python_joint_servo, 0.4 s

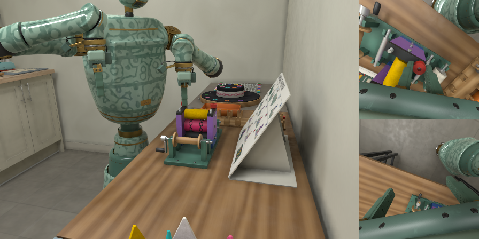R joints 99 76 -77 128 -125 126 -56, 363 -331 260, 0 0 -100, -90 43 0, 110. L joints 70 5 -64 97 127 -152 -168, 426 -16 167, 0 0 -100, -75 67 0, 25. Torso joints 321. Base. Camera 1169 -742 424, -69 65 -30, 69 72 -3
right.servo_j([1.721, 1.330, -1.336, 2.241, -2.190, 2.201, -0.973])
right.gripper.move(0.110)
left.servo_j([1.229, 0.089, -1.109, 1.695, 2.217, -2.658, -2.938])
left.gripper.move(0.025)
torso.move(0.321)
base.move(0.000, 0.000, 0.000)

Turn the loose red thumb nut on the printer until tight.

right.servo_j([1.721, 1.331, -1.336, 2.241, -2.190, 2.201, -0.974])
left.servo_j([1.305, 0.120, -1.196, 1.695, 2.159, -2.485, -2.561])
left.gripper.move(0.040)
